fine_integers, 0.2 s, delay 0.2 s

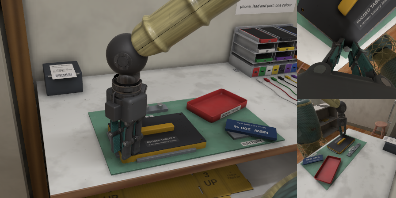R 570 110 48, 0 0 -100, -89 -45 0, 24. Camera -31 285 513, 82 -31 -47, -33 -94 5
57015,11005,4774,26760,-16451,-77,2412

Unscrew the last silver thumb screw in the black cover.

57005,10973,4816,28238,-13782,4,716
